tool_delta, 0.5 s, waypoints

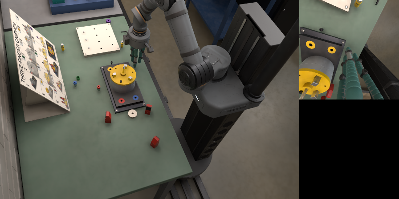R 66 1091 970, 0 100 -1, 16 1 99, 25. Base. Camera 1138, 10 82 56, 99 -12 0

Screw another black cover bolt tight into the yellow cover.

R499499507499501500500 B500500500
